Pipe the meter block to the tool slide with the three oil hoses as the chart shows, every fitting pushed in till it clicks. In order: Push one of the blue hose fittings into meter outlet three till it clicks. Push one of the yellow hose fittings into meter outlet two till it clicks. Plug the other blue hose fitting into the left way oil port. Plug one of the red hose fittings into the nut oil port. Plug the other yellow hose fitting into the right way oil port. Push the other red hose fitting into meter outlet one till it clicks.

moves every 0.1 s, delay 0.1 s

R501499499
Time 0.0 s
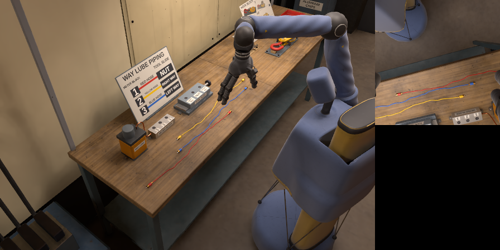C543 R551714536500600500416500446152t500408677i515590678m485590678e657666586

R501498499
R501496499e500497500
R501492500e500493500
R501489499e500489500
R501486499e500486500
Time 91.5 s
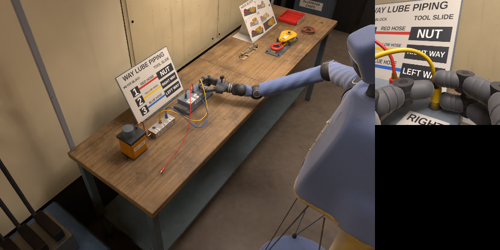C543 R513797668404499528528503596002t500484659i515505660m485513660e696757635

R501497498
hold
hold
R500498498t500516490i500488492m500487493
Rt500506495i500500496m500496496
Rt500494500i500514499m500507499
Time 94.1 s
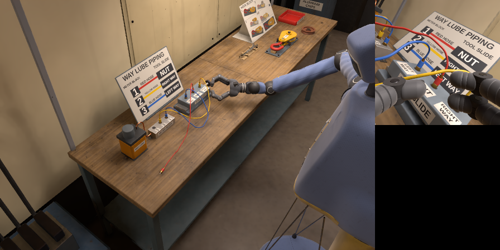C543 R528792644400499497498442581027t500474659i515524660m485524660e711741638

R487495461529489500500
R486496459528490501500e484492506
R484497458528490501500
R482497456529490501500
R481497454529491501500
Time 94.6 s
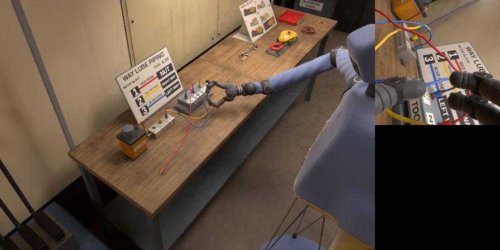C543 R520791622402506480487408538027t500474659i515524660m485524660e702738641

R480497453529491501500e475492506
R479497452529491501500e471491506
R478498451528490501500e469492505
R477499450528490500500e466493504
R476498450529490500500e462491504
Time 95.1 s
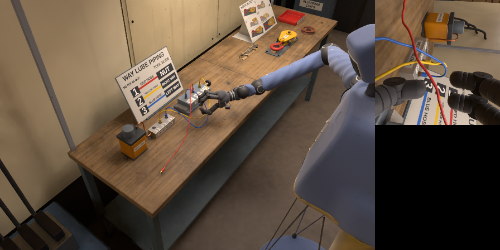C543 R508791597406518469487402483027t500474659i515524660m485524660e686735644

R476499450529490500500e458489503
R476499450528490500500e455487502
R476500450528490500500e451485500
R476500451528489499500
R476500452528488498500
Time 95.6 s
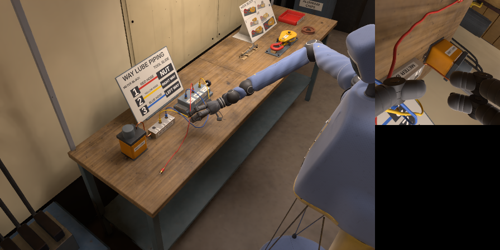C543 R495792571413535466496425434027t500474659i515524660m485524660e661728645

R476502452528488497500e439477492
R476502453527487496500e434472488
R476502455527486495500e432468484
R477503457526486495500e431465479
R478503459526486494500e429461473
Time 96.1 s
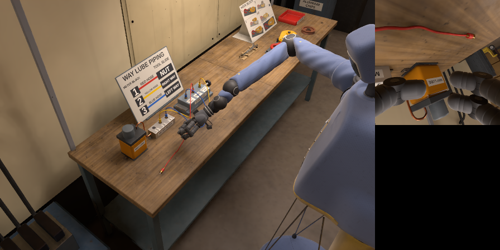C543 R481794547423556469513467407027t500474659i515524660m485524660e626714638

R479504461525485492500e429460467
R481505463524484491500e431459461
R482505466523484490500
R484507469521483489500
R485506472520483488500e442462448
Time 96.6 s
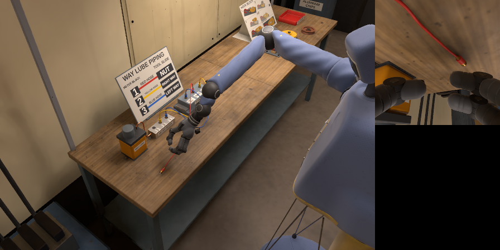C543 R470799529441578478540505408027t500474659i515524660m485524660e590693618

R487508475519482486500
R487508477518481484500
R489510480517480483500
R491510484515480482500
R494509489513481481500
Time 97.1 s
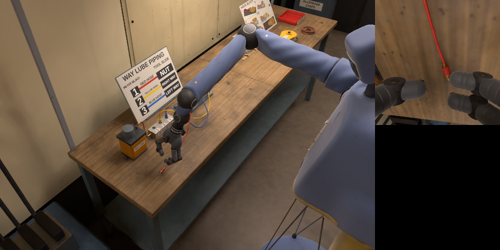C543 R464805518471595490573515433027t500474659i515524660m485524660e563678586

R496508493510482481500
R497505495507486485500
R499503497504491490500
R500501499502495495500
hold
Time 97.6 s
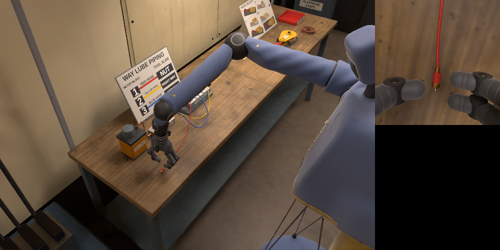C543 R462808516498600499589501455027t500474659i515524660m485524660e551676565

R501499499501500500500
hold
R501499499
hold
R501499500
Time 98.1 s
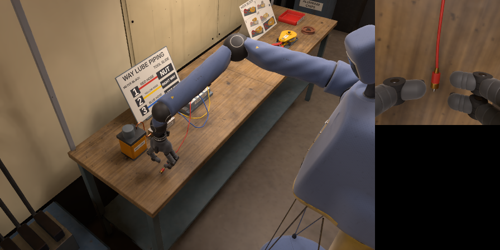C543 R462808516500600500590500456027t500474659i515524660m485524660e550676563

R502500501
hold
hold
hold
R500507499500502499500
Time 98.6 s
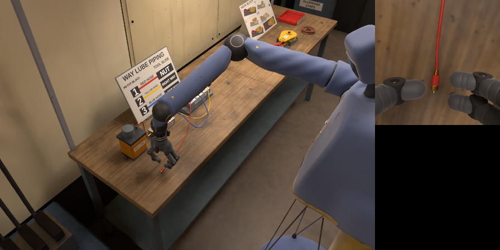C543 R463808517500600500590500456027t500474659i515524660m485524660e551676563

R499515498500503499500
R499519498500504500500
R499517499501503500500e496514494
R500515499501502500500e496512493
R501512498e497510495
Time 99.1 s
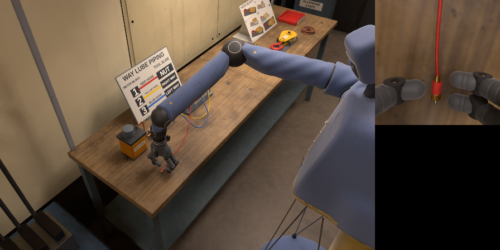C543 R462818516501600500587499451027t500474659i515524660m485524660e549683561

R501511499
R501510499
R501506499
hold
hold
R501500498t500504501i500496501m500496501
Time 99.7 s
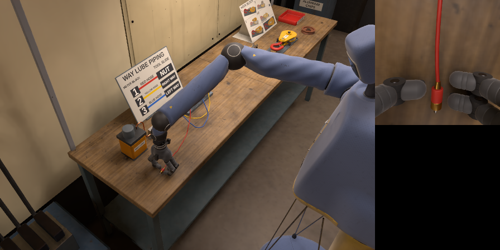C543 R462821516500600501587500451027t500475658i515524660m485524660e548685560

R501499498
R501501498t500504500i500495500m500495500
R501502498t500503500i500495500m500495500
R501503498t500503500i500495500m500495500
R501502499i500495500m500495500
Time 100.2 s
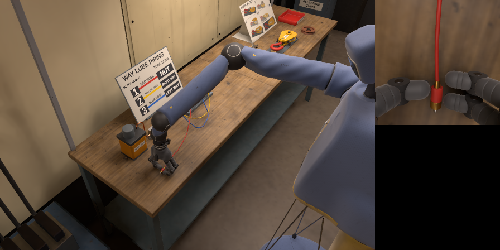C543 R462821516500600501587500451015t500480658i515517660m485518660e548685560

Rt500503501i500496501m500496501
Rt500503501i500496501m500499501
Rt500498501i500496501m500501501
Ri500498500
Rt500503499i500498499m500497499
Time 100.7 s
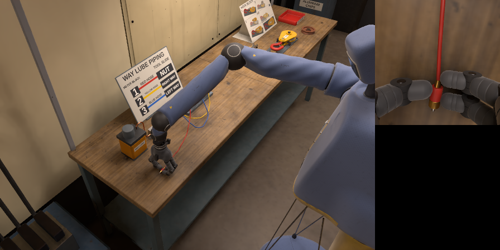C543 R462821516501600500587500451010t500481658i515512660m485515660e548685560

Rt500507497i500496498m500494498
Rt500510496i500494497m500492497
hold
hold
R501498499t500513493i500490495m500489495
R501492500500499501500t500516491i500487493m500486493
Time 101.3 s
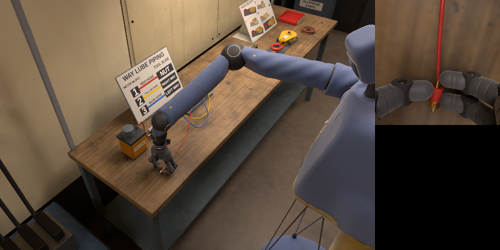C543 R462821516501600500587500451006t500484658i515511659m485513659e548685560

R500482502501495502500t500516490i500486492
R501473504502490503500t500513492i500488494m500488494
R501468508504484506500t500511494i500490495m500489495
R500467513506480508500t500512493
R498468518507479510500t500514492i500488493m500487493
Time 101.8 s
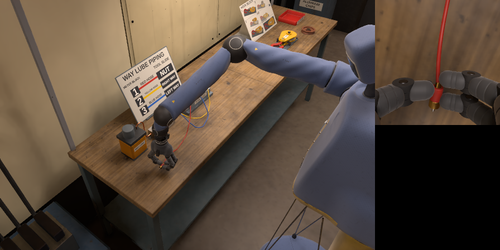C543 R462812518495600503593506464005t500485658i515511660m485513660e551675563

R498471522508479511500t500516490i500486492m500485492
R497474526510480512500t500517490e516465513
R497478528511481513500e516469513
R496480530512482514500i500486492m500485492e516486523
R496483532514484514500e516494526
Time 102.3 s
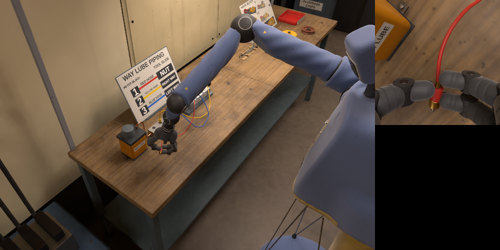C543 R460796533469594516595530509005t500485658i515511660m485513660e561654573

R495486534516486515500e512493517
R494488535517488515500e510498516
R493491535519490515500e508514522
R493494536521492514500e506527525
R492498535522494513500e502534521
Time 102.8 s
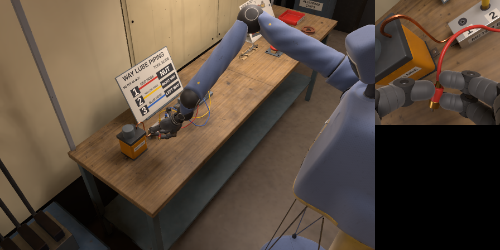C543 R456790553441574532579544543004t500486658i515511660m485513660e567656585

R491500534523495512500e499537516
R492502532524497511500e495542511
R491504531525499510500e493543505
R491506528526500508500e487543495
R490509525527501506500e485546489
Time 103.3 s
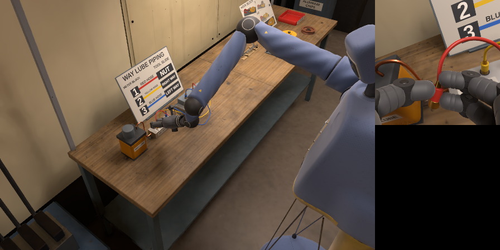C543 R451789572428544553568533565004t500486658i515511660m485513660e565675589

R490510522527502505500e481548483
R491512519527503503500e480548475
R492511513526503501500e483550477
R493509507524503500500e491554487
R496507505518503500500e497546492
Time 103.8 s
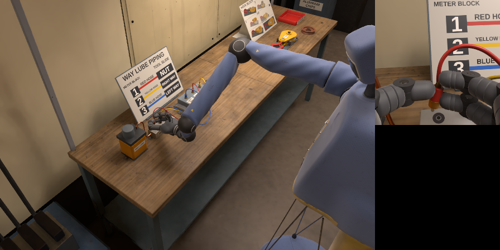C543 R447794583428516567568505573004t500486658i515511660m485513660e559694582

R499506502512503500500e496533493
Rt500515491i500486493e497516493
R500500498t500513492i500488494m500487493
R500500498501500501500t500512493i500489494m500488494
Ri500489494
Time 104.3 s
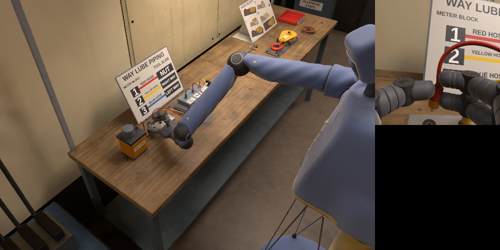C543 R445796585430503571571491570004t500485658i515511660m485513660e558708581

hold
hold
hold
R501498497
hold
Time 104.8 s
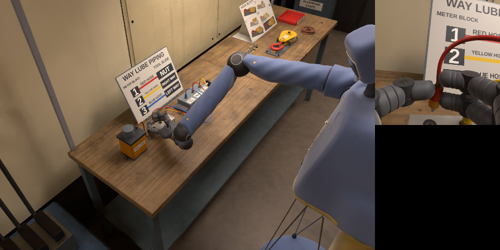C543 R445796585430502571571491570004t500485658i515511660m485513660e558709581

R501498497
hold
hold
hold
hold
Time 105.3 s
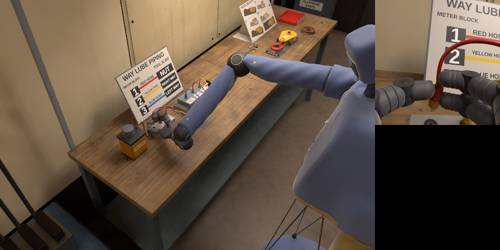C543 R445796584430502571571491570004t500485658i515511660m485513660e558709581

R501504498502500500500
R501510498504500501500
R501511497504500502500
R501508498503500502500
R502506499502500501500
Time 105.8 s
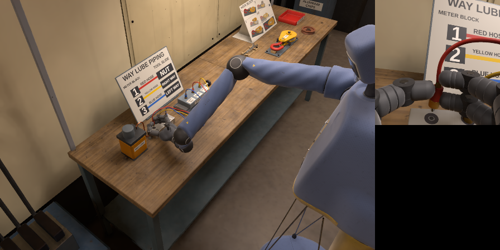C543 R445800584430498571571489569004t500485658i515511660m485513660e557714578

R502505499
R501504498
R500504498
hold
Rt500514492i500488493m500487493
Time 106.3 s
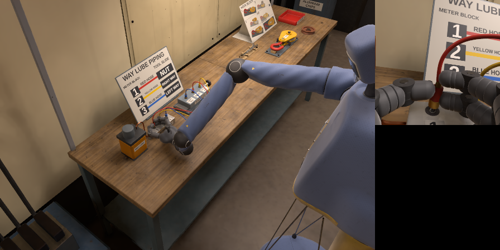C543 R445802584430496571571488569004t500485658i515511660m485513660e557715577

Rt500515491i500486492m500486492
Rt500517489i500485491m500484491
R501501498
R501503498
R501506498
R501507498
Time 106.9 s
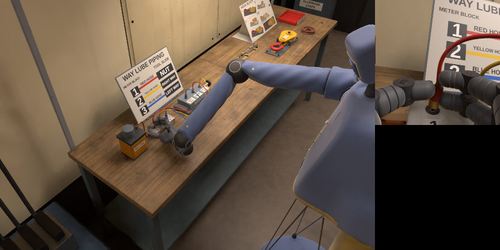C543 R445803584430496571571488569004t500485658i515510660m485513660e557715576

R501508498
R501510498
R501511498
hold
R502507499
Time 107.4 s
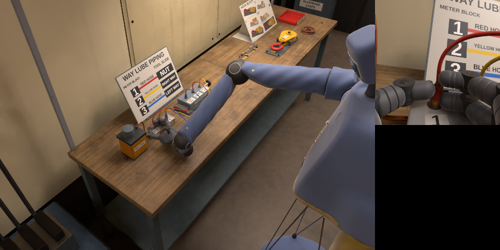C543 R445804584430496571571488569004t500485658i515510660m485513660e556716575

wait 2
R501504499
R501502499
R501499499
R501497499
hold
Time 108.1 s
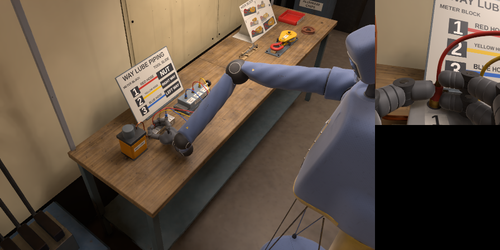C543 R445804584430497571571488569004t500485658i515510660m485513660e556716576

hold
Rt500515491i500488493m500486493
Rt500505496i500498497m500496496
R501499499t500493501i500510500m500507499
R502499498t500489502i500514500m500511500
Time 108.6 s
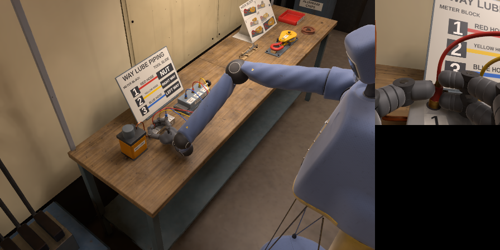C543 R445804584430497571571488569004t500485658i515510660m485513660e557716576

Rt500488502i500513501m500512501
R502499497t500494500i500507501m500507501
R504498495t500499499i500502500m500502500
R506497493
R510497489
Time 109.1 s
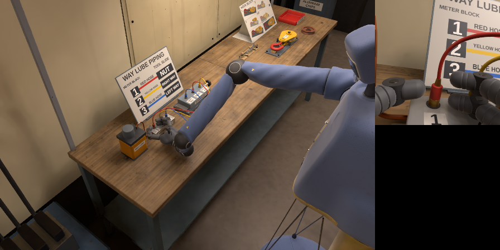C543 R447804583430497571571488569028t500474659i515524660m485525660e558718578

R515497486e512517516
R520497481e518523522
R524495477e521528522
R531492470500499499500e526531524
R536488464498499498500e531537526
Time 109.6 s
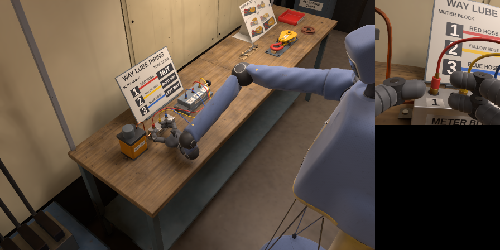C543 R456802573430498572571488569028t500474659i515524660m485525660e571733591

R536481463495500496500e535542524
R533475466494500494500e537545518
R526473474493499493500e533541511
R519475481493499493500e528537505
R511481488495499495500
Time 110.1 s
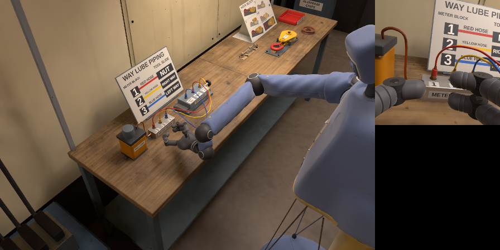C543 R472791557431516571570489571028t500474659i515524660m485525660e591759600

R506487492498499497500
R502493496500500499500
hold
hold
R501498499
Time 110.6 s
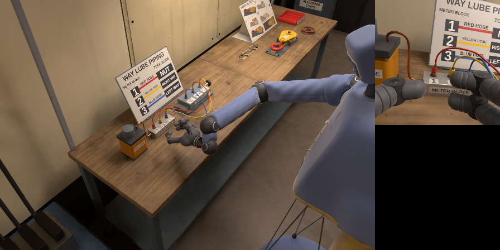C543 R475787554432522570569488571028t500474659i515524660m485525660e594764599

hold
hold
hold
hold
hold
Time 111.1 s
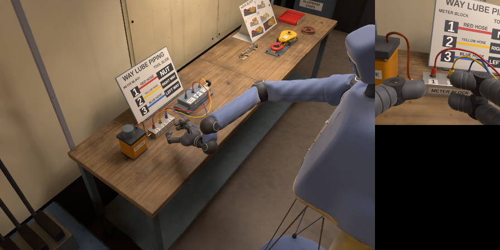C543 R475787555431521570569488571028t500474659i515524660m485525660e594764599

hold
hold
hold
hold
hold
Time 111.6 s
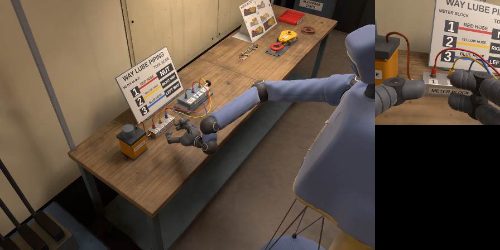C543 R475787554431521570569488571028t500474659i515524660m485525660e594764599

done
